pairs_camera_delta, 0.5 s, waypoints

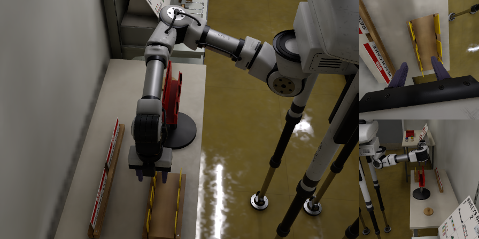R -77 165 1062, 0 64 77, 100 7 -6, 56. Base. Camera 1845, 1 -64 -77

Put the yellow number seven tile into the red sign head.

position x=-3 y=+41 z=+35 rotation rx=-0.4 ry=-0.2 rz=+0.2
